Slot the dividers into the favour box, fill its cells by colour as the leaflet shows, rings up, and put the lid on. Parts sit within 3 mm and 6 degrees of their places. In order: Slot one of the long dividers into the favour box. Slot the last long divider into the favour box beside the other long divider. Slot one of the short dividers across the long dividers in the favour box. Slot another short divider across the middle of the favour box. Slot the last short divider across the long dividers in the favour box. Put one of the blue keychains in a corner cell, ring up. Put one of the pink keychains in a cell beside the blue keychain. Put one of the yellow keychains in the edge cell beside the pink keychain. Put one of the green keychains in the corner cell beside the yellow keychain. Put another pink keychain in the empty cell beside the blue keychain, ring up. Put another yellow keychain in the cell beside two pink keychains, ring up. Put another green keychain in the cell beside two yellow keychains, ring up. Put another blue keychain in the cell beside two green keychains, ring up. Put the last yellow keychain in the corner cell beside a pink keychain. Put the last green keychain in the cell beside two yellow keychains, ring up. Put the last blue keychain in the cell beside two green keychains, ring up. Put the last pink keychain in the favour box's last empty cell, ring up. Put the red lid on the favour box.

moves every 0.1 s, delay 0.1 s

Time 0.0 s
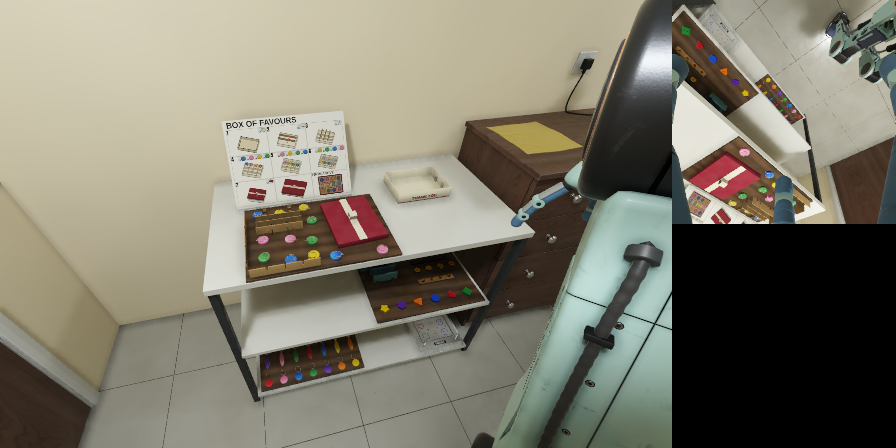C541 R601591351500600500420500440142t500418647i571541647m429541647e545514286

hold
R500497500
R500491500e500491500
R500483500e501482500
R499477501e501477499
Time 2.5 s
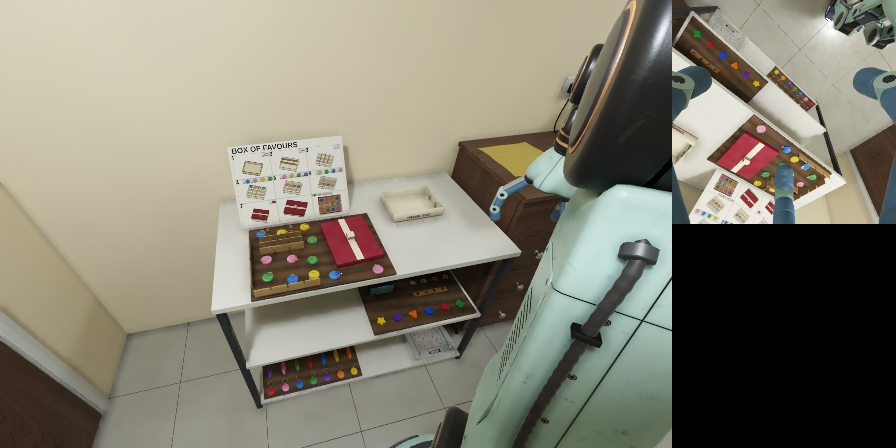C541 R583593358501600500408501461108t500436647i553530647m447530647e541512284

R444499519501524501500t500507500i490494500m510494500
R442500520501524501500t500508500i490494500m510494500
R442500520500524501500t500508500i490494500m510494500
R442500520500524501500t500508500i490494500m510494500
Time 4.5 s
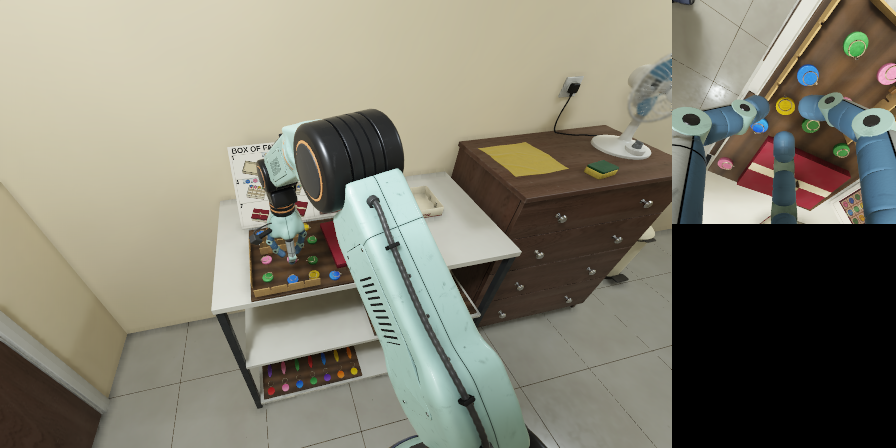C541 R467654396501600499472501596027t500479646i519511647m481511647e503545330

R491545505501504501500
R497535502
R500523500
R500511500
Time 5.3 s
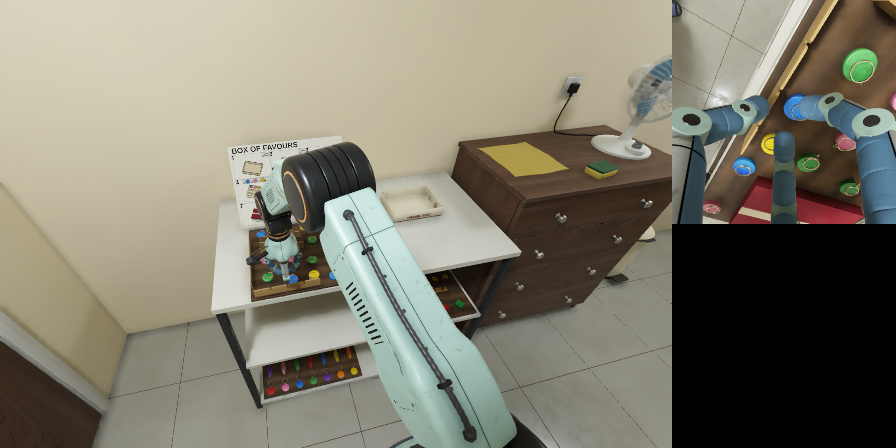C541 R463673398500600500477500597027t500479647i519511647m481511647e497559337

R501511498
R500514498
R499512498
R500507499
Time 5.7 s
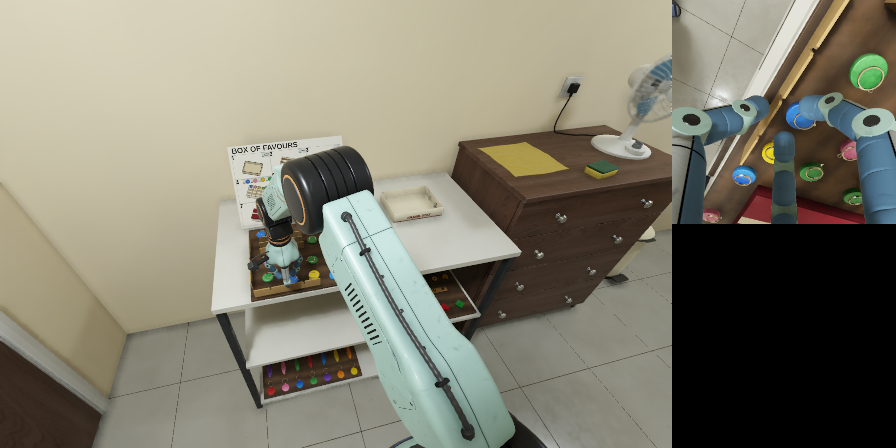C541 R463678397500600500477500597027t500479647i519511647m481511647e496561338

hold
hold
hold
R500505500t500505500i495497500m505497500
R500511500
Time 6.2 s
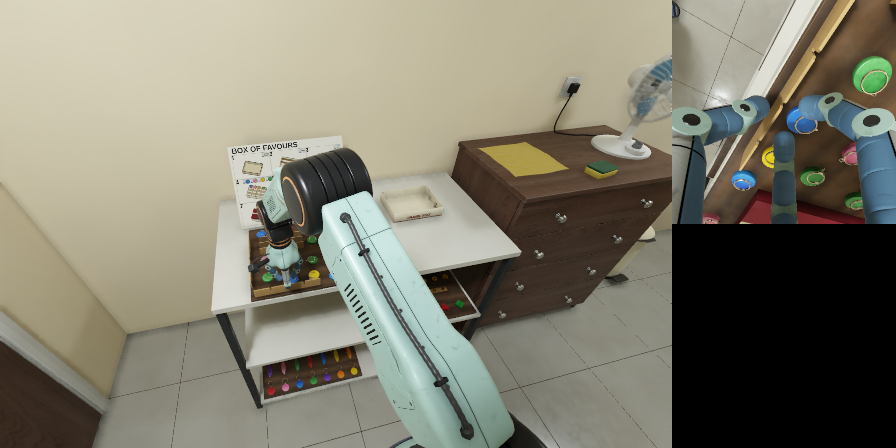C541 R463679397500600500477500597027t500479647i519511647m481511647e496562338

R500512501t500505500i495497500m505497500
R500509501t500505500i495497499m505497499
R500505500t500505500i495497499m505497499
Rt500505500i495497500m505497500
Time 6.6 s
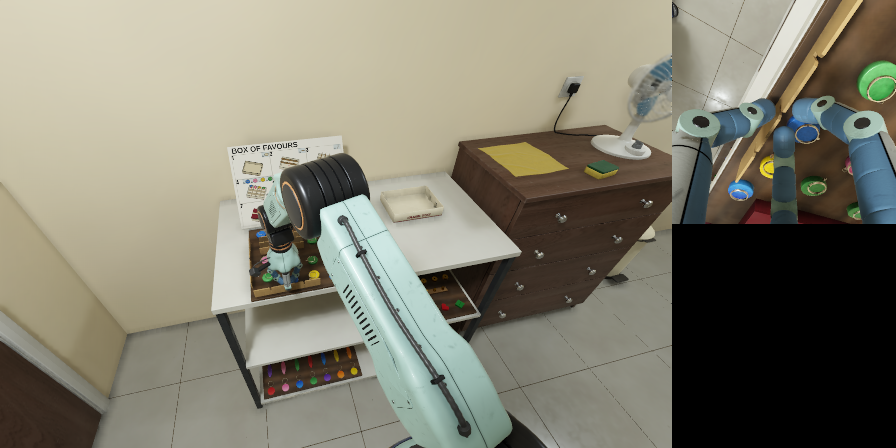C541 R463683397500600500477500597015t500484647i513508647m487508647e495565340

Rt500505500i496497500m504498500
R500499500t500505500i496498500m504498500
R500491500t500501500i495497500m505497500
R500481500t500499500i499500500
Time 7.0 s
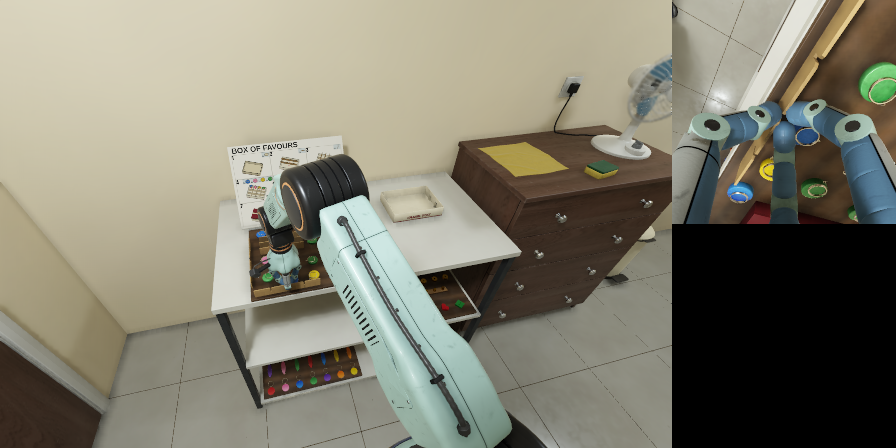C541 R463684397500600500477500597005t500490647i509505647m491506647e495565340

R500467500t500504498i496497498m504497498
R500458500t500511495i490494493m510493493
R500463500t500517491i483490487m516490487
R500475500t500517491i481489486m518489486
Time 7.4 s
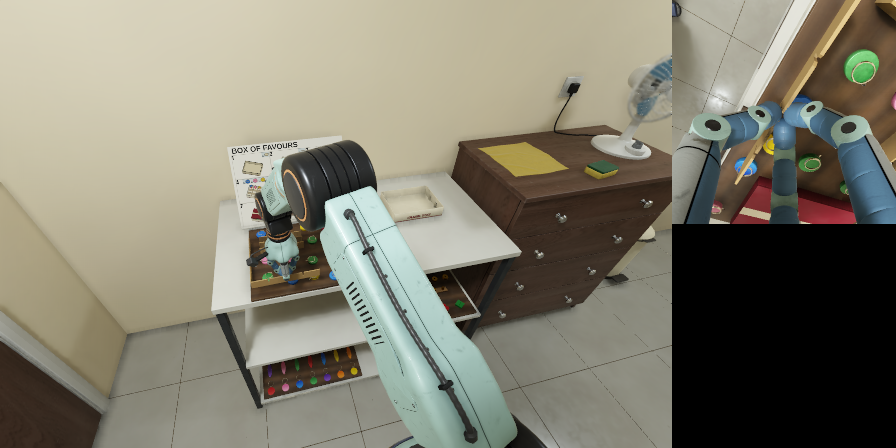C541 R463671397500600500477500597001t500490647i507504647m494504647e497557336

R500487500
hold
hold
hold
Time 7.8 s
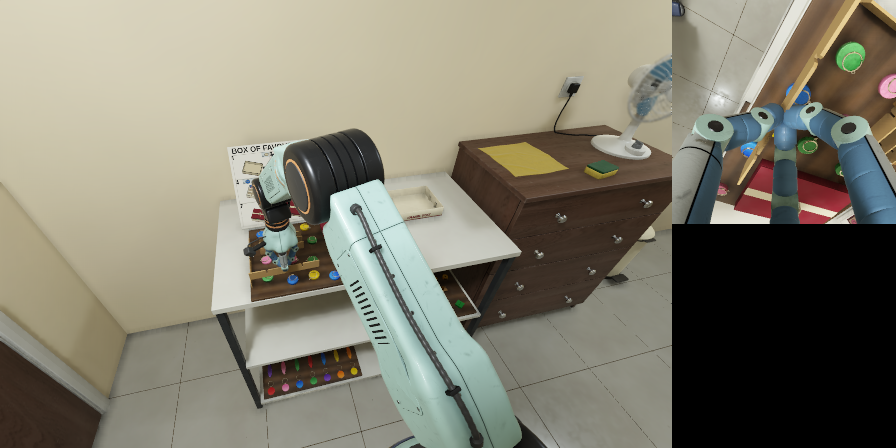C541 R463664397500600500477500597000t500492646i506504646m495505646e498553334

B501499499
B505495495
R500500501 B510490490
B516485484
B521480479
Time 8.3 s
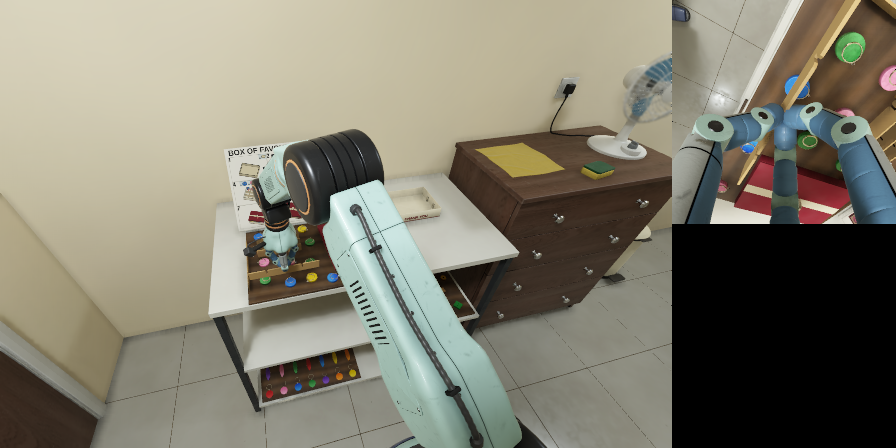C541 R463663397500600500477500597000t500492646i506504646m495505646e498553335

B525476474
B529472471
B532468467
B535465464
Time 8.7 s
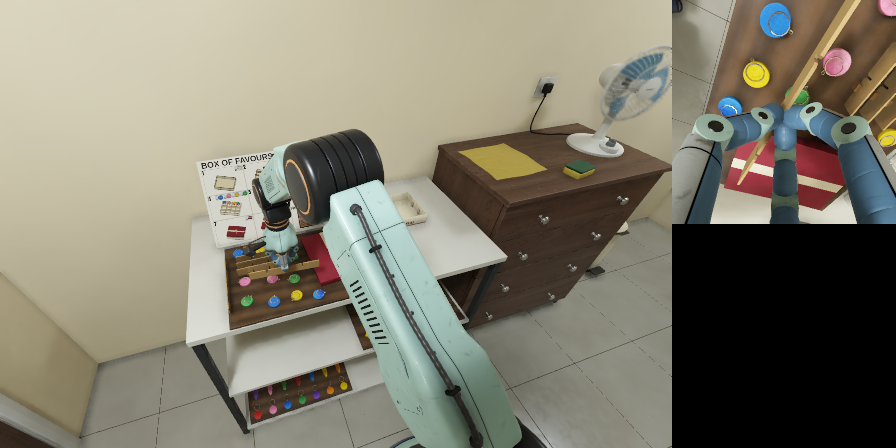C541 R463664397500600500477500597000t500492646i506504646m495505646e498553335

B537463462
B538463461
B538462461
B537462461
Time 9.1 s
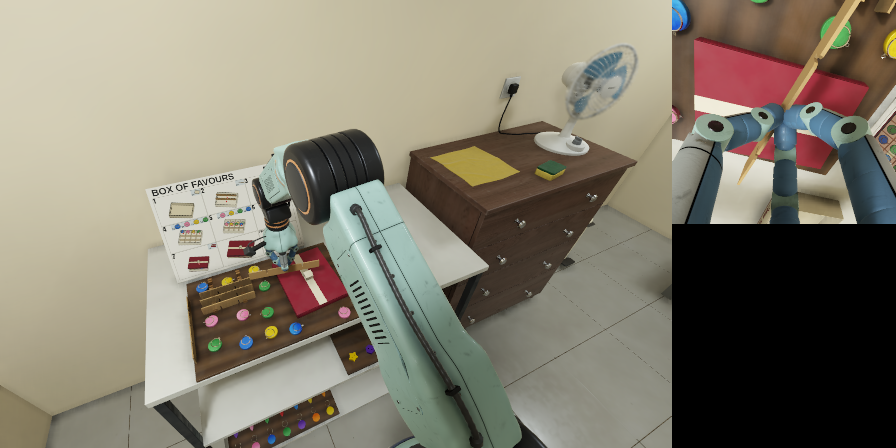C541 R463664397500600500477500597000t500492646i506504646m495505646e498553334

B536463462
B535465463
B533467466
B530471470
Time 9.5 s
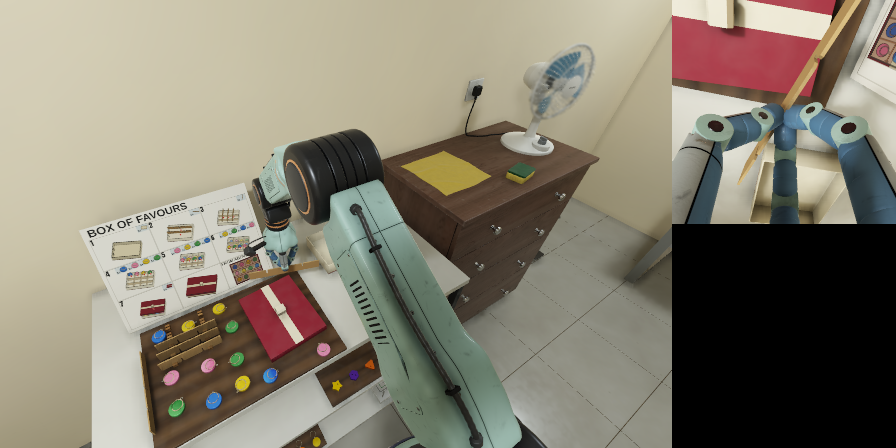C541 R463664397500600500477500597000t500492646i506504646m495505646e498553334

B526475473
B521479478
B517484483
B512489488
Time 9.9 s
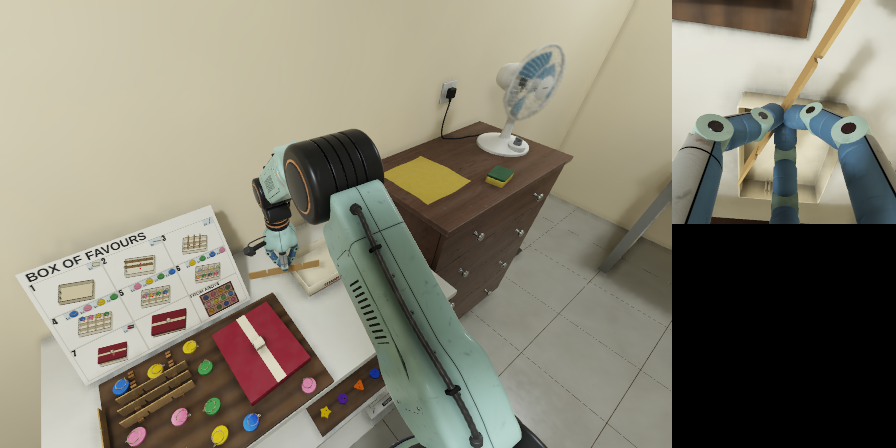C541 R463664397500600500477500597000t500492646i506504646m495505646e498553334

B507494493
hold
hold
hold
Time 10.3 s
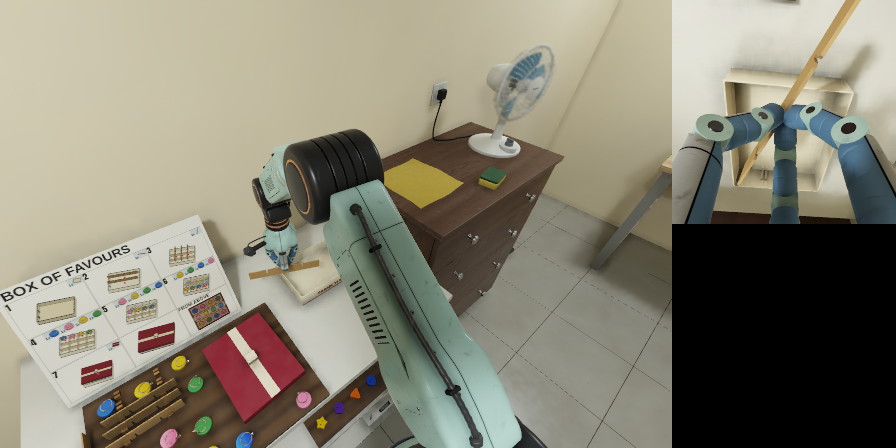C541 R463664397500600500477500597000t500492646i506504646m495505646e498553334

hold
hold
R505500504500496500500
R513500508499491501500
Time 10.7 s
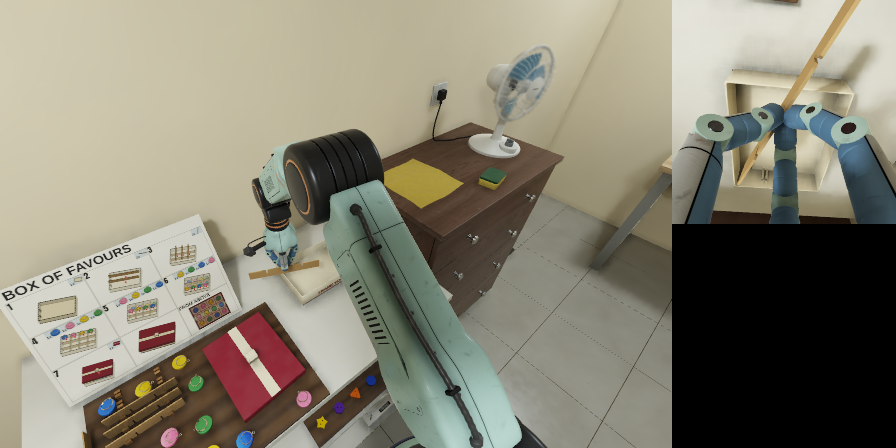C541 R463664397500600500477500597000t500492646i506504646m495505646e498553334

R524500516499484502500
R532501522498479503500
R532507522498479503500
R527512519499481502500
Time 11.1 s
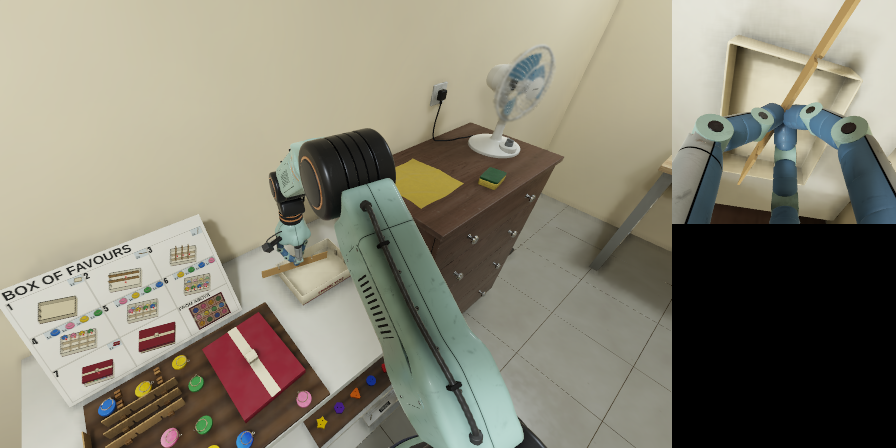C541 R472664403498600498456501590000t500492646i506504646m495505646e503555338

R517514511500488501500
R508513505500495501500
R502508501
R500503500
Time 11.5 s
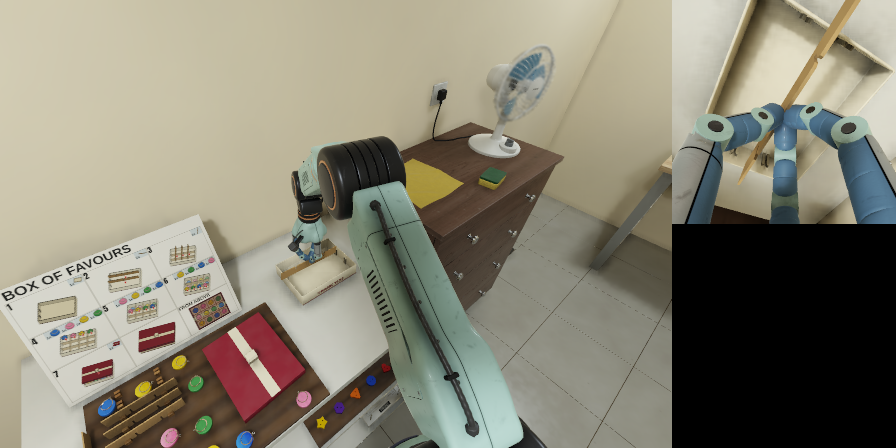C541 R480669409496600496440500580000t500492646i506504646m495505646e508559343

hold
hold
R499501505500500499500
R499502512499500497500
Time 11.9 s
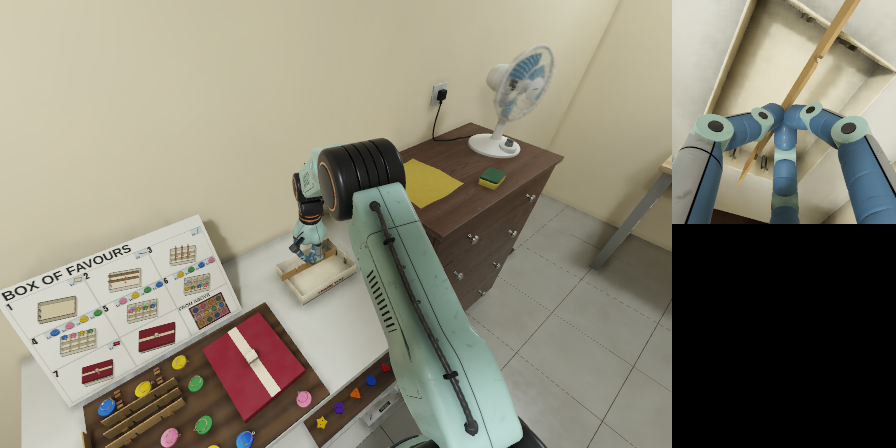C541 R480670409496600496440500580000t500492646i506504646m495505646e508560343

R498505521497501495500
R497506527496501494500
R497506524496501495500
R498504516498501497500
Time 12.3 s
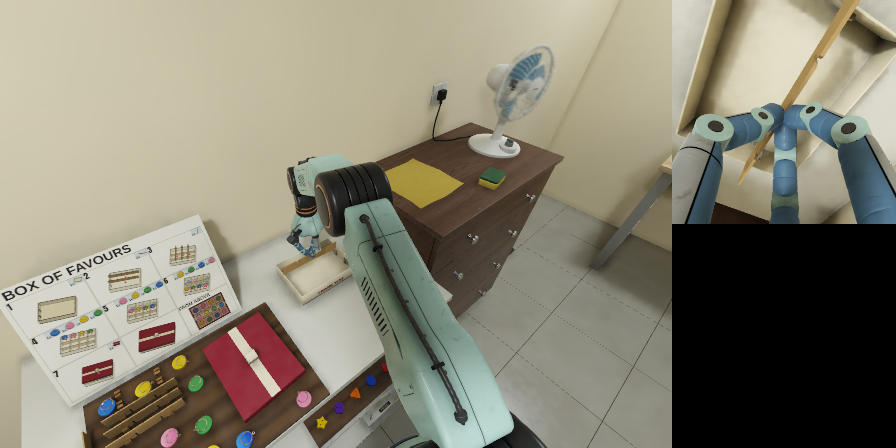C541 R479672418503600492441508580000t500492646i506504646m495505646e506572348

R500505507
R501506502
R500508500
R500507501
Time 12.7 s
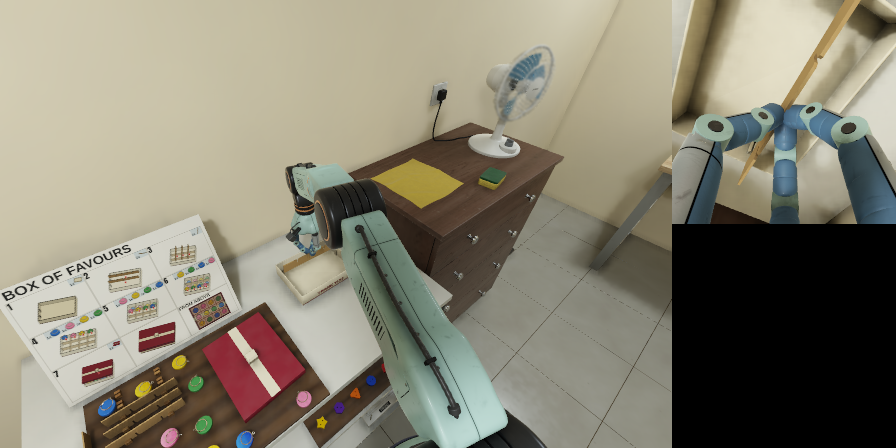C541 R479674421505599490442510580000t500492646i506504646m495505646e505582351

R501505501
R501503501500500499500
R500504500501500498500
R499505500502500498500
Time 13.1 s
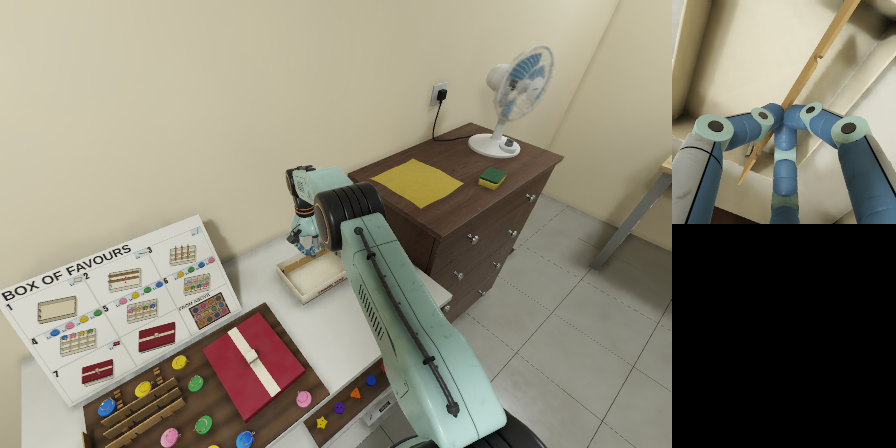C541 R479676421506599491442511580000t500492646i506504646m495505646e505583351

R499505499502500498500
R500504499502500497500
hold
hold
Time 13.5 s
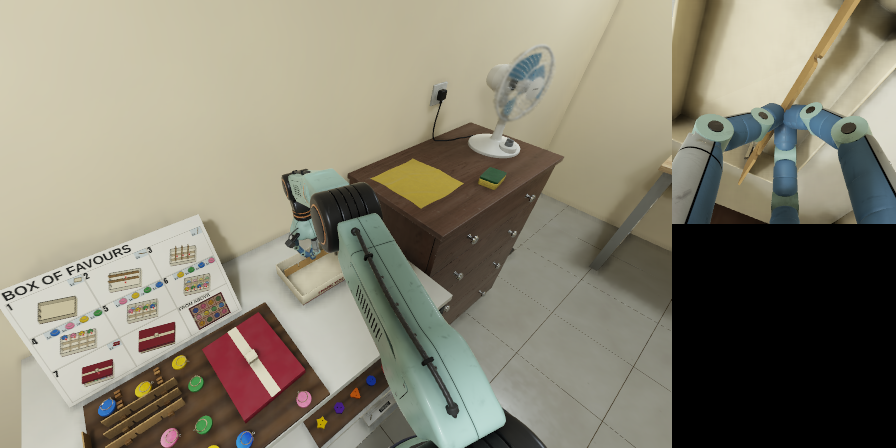C541 R479678421509599494442511581000t500492646i506504646m495505646e503583351

R500500500
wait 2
R499501500500500501500
R499503501499501501500
R500504501
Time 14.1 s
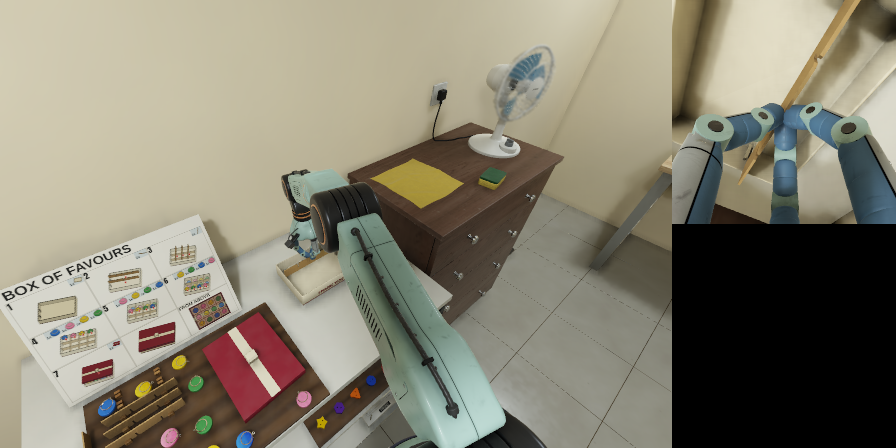C541 R479679421508599494442510581000t500492646i506504646m495505646e503583351

R500506500
R500507500
R500510500
R500510500
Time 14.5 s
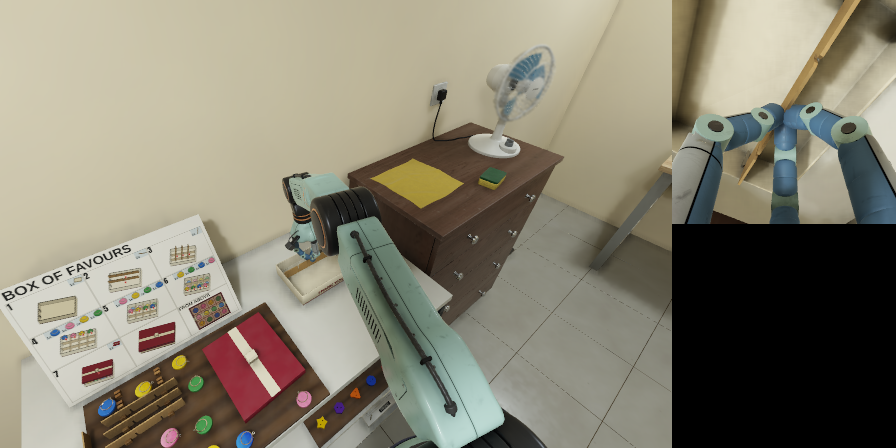C541 R479681421508599493443511581000t500492646i506504646m495505646e503586351

R500510500
R500507500
R500505500
hold
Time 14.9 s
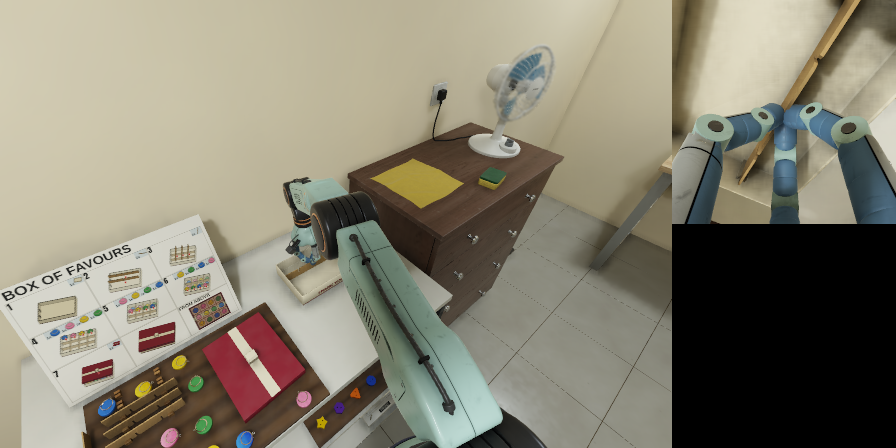C541 R479685421508599493443511581000t500492646i506504646m495505646e503589352

hold
Rt500508496i491494494m509494494
R499500500t500499500i499500500m501500500
R499498501t500498500i502501500m498501500
R500495501t500496500i504502500m497502500
R500490500t500495499i505503499m494503499
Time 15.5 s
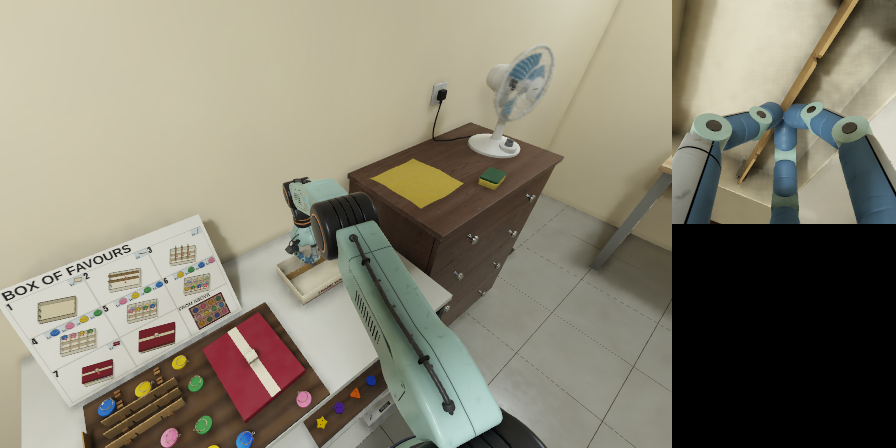C541 R479685422508599493443511581003t500490647i507505647m493505647e503589352

R500486500t500494499i505502500
R500490500t500497500m495501500
hold
R500500500
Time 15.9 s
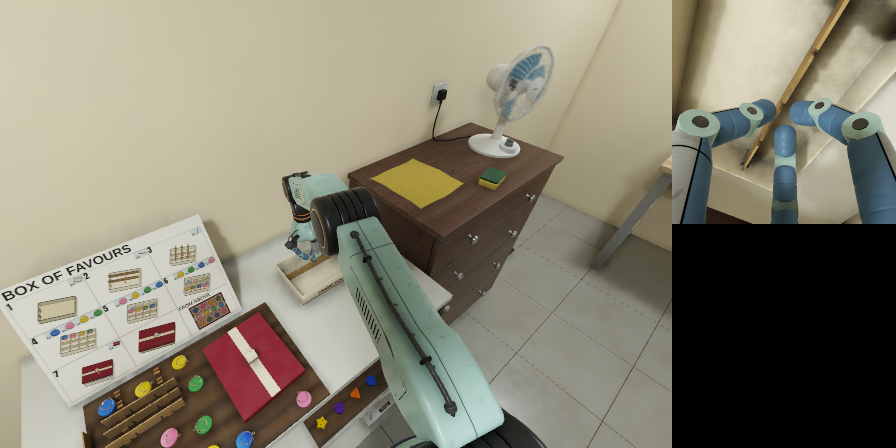C541 R479680422508599493443511581014t500484646i512507646m488508646e503586351

hold
R500499500t500494500i506503500m494503500
R499494499
R497489496501501500500
R491491487501504500500i503502501
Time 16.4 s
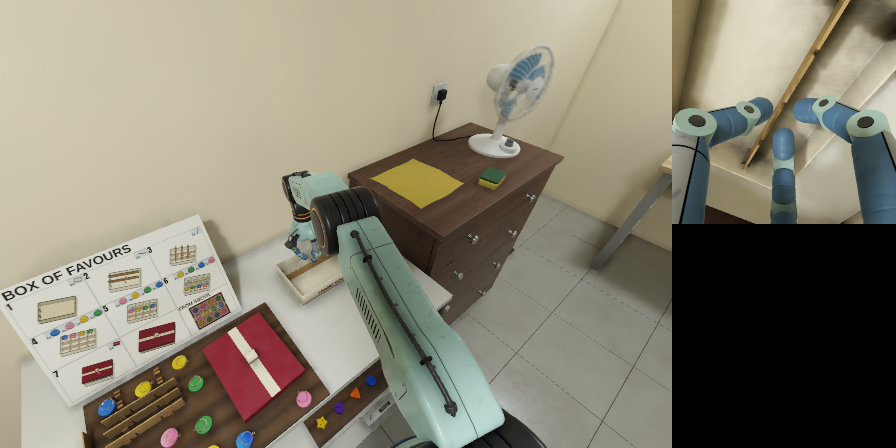C541 R479679421508599493443511581022t500480646i516509646m483509646e503585351

R484496475501508500500
R473499461501512500500
R466499450502516500500
R461499443502518500500
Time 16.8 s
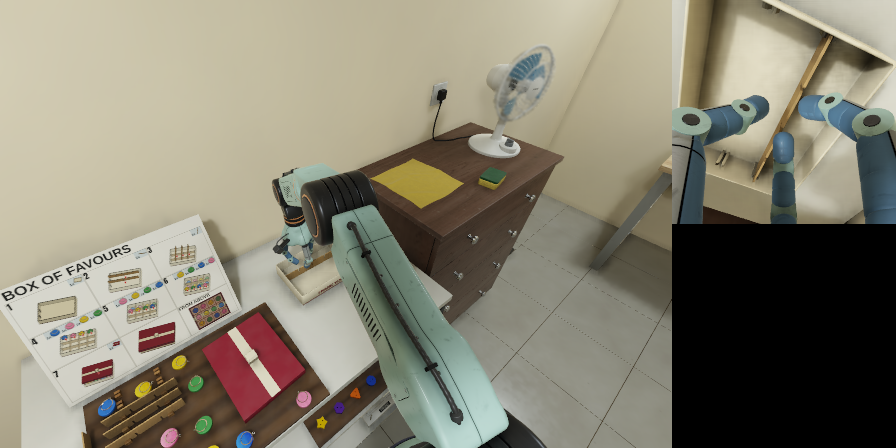C541 R472677411507600494452509587027t500478646i519511647m481510646e499574346

R459499440501519500500
R458500438501519500500
R459500438502519500500
R458499438502520500500
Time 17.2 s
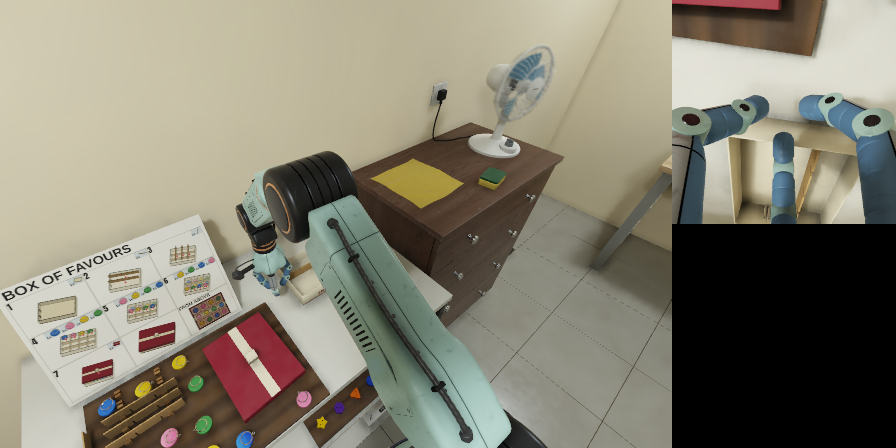C541 R454677385506600495478506597027t500478646i519511647m481510646e489560333

R458499438501520500500
R458500439501520501500
R458500439501520501500
R458500438501519501500
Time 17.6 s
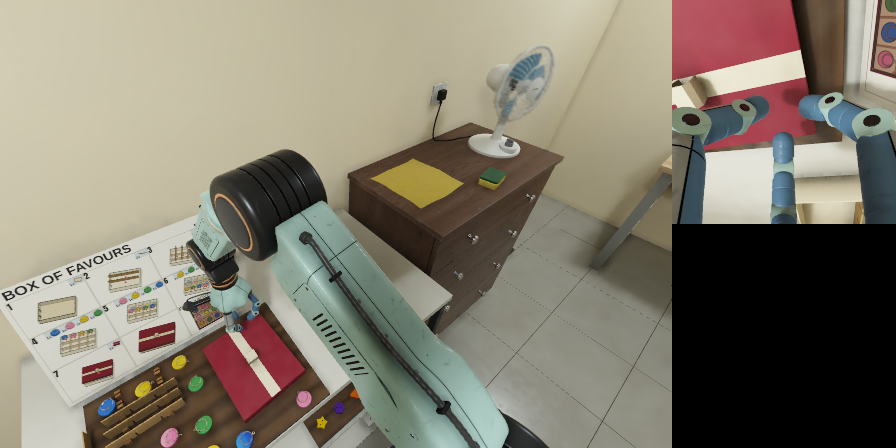C541 R436677358505600497508503600027t500478646i519511647m481510646e479554320

R459500439501519501500
R459500439501520501500
R457500438501520501500
R458500439501520501500
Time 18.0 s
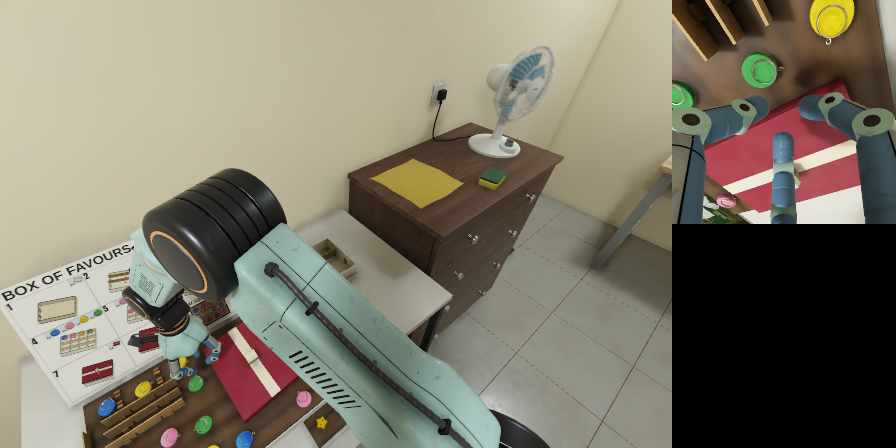C541 R418677331503600498537501593027t500478646i519511647m481510646e470552305

R458500439500520501500
R458500438500520501500
R459500440501519502500
R464501447501517502500
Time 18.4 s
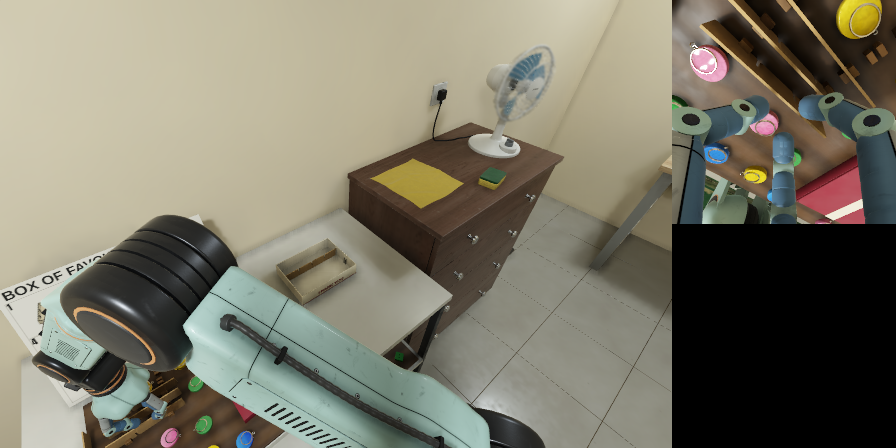C541 R399677304502600499562500578027t500478646i519511647m481510646e461556290

R471501457500514501500
R479504470500510501500
R488507482500506501500
R495505492
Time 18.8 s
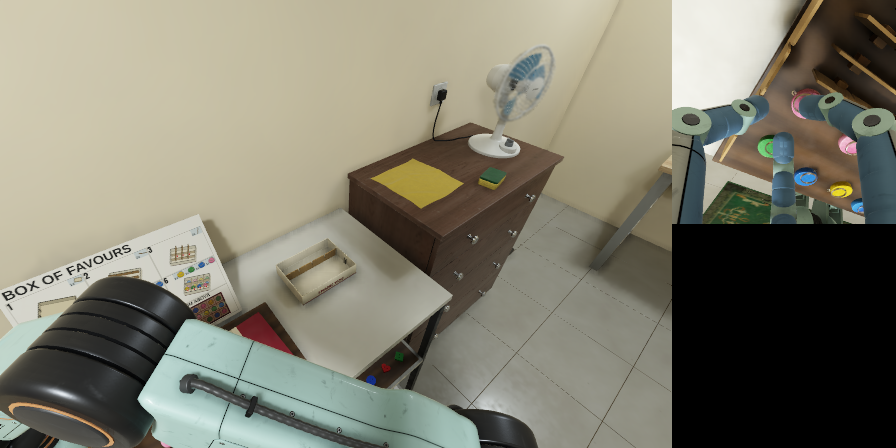C541 R386677285500600500577500563027t500478646i519511647m481510646e455562279

R498502498
hold
hold
R499506499t500505500i495497499m504498500
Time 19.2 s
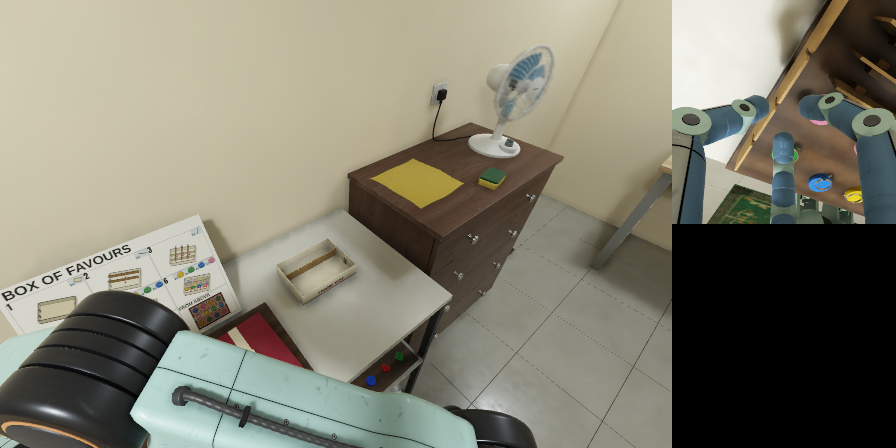C541 R385679283500600500579500562027t500478646i519511647m481510646e454564278

R499512497
R499513497t500505500i495497500
R499510499t500505500i496498500m504498500
R500505500t500505500i497498500m504498500
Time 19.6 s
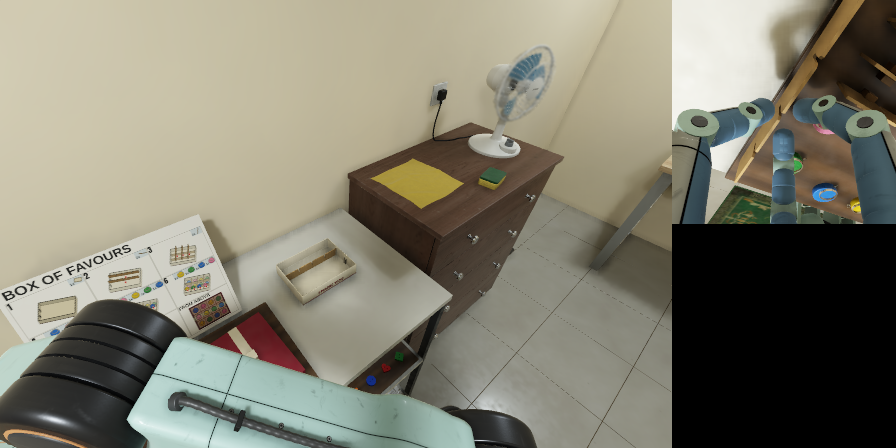C541 R384683282500600500579500562018t500484646i514508646m485509646e452567278

Rt500505500i496497500
Rt500505500i496498500m504498500
R500499500t500505500i496498500m504498500
R500493500t500505500i495497500m504498500
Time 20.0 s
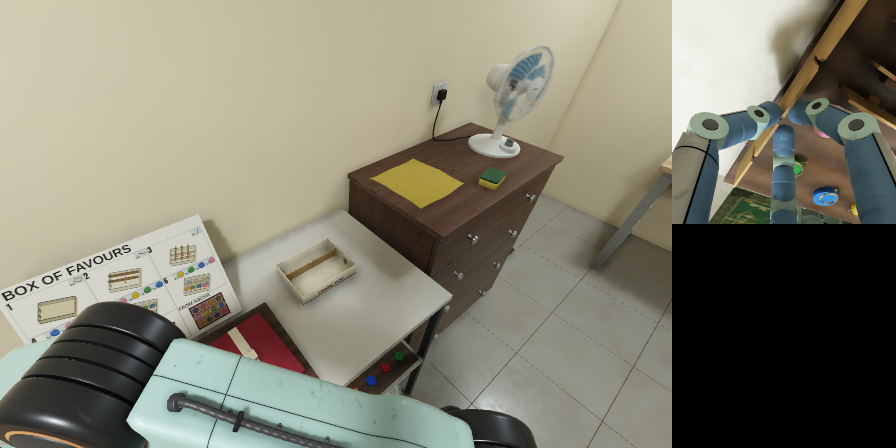C541 R384684282500600500579500562008t500489647i510506647m489507646e452567278

R501485501t500499500i500499500m504497500
R504474506500498500500t500499499i501500499m505497499
R510468513500496500500m505497500
R519476523500492500500t500506498i494497498m503498498
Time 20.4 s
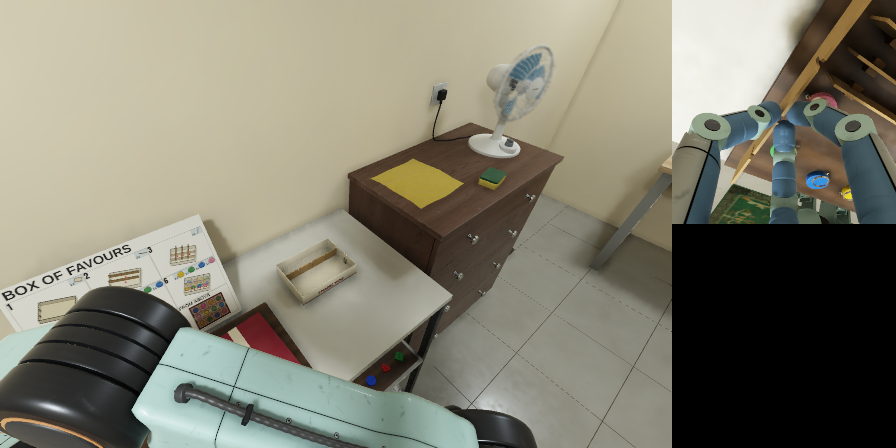C541 R386676284499600500577500563005t500489647i510506647m492505647e454563278

R527488534500488500500t500512495i487492494m508495494
R535496544499484500500t500517492i481489489m514491489
R541499552499481500500t500517491i482488488m516489488
R544500555500480500500i484488488m516489488
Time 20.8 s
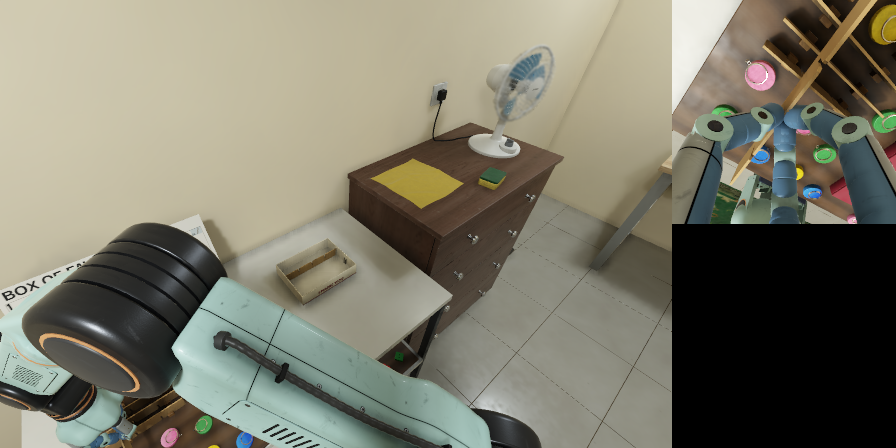C541 R398671300499600499563501577000t500492646i506505646m494505646e462552286

R545499556500480500500t500515492i483488488m517489488
R545499556500480500500
R544500555500480500500
R544500555500480500500i483488487
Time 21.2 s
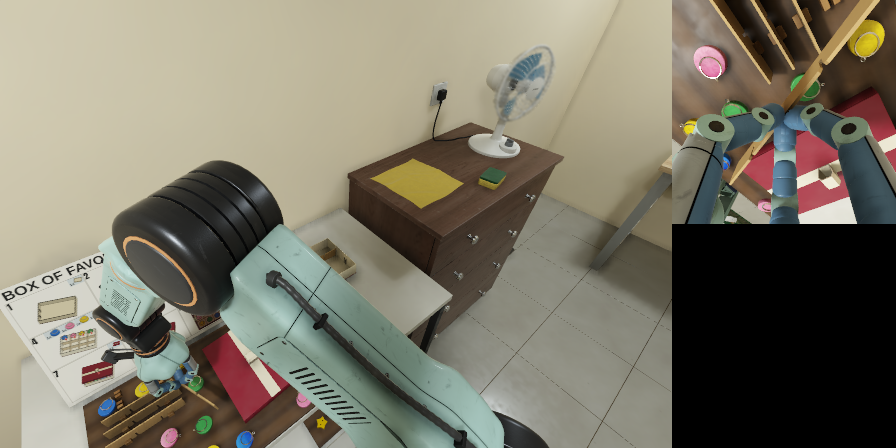C541 R418671324498600498538502593000t500492647i505505646m494505646e472546299

R544500556500479501500
R544500555500479501500
R545500555501480500500
R545500556501480500500
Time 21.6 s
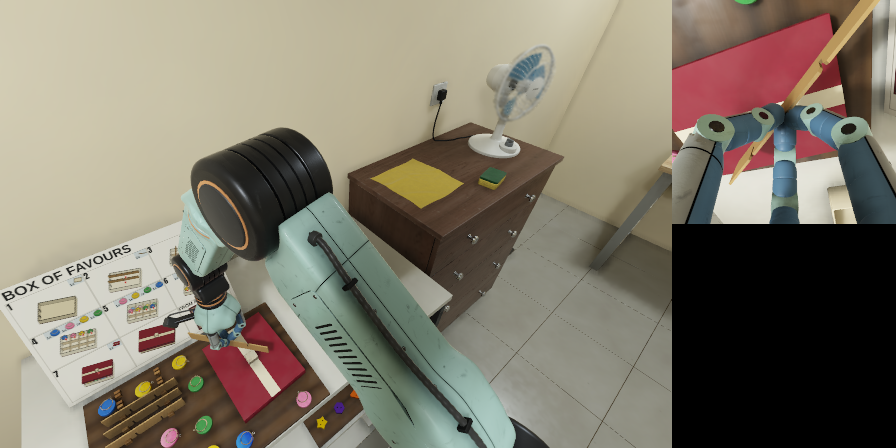C541 R437671349497600497508503600000t500492647i505505646m494505646e482544312

R544500556501479500500
R544501556500479500500
R543500555500480501500
R545500556501480501500
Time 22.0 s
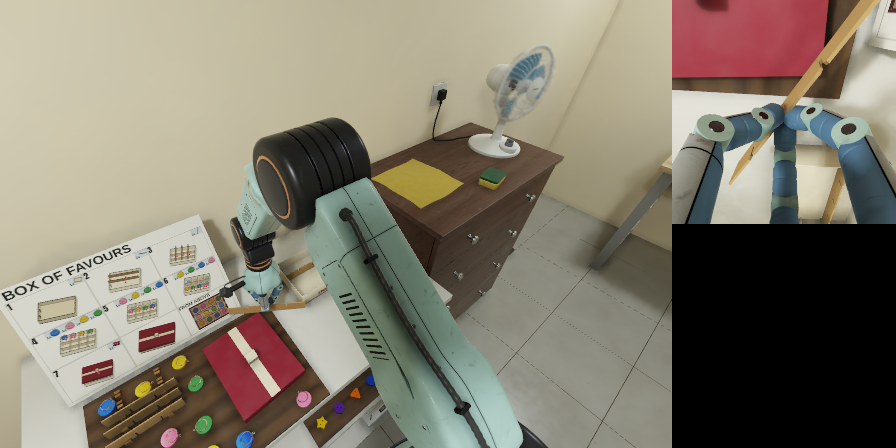C541 R459671376496600496474503596000t500492647i505505646m494505646e496547327

R544500554501480501500
R542500552501481501500
R538501548501482500500
R529501537501486500500
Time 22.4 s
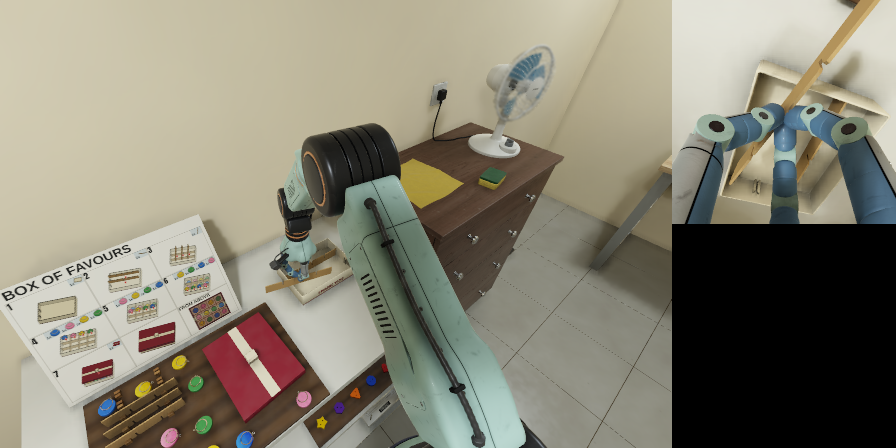C541 R475671396496600496450501587000t500492647i505505646m494505646e503552336

R521502526501490500500
R512505515501495500500
R505509507501498500500
R501506502
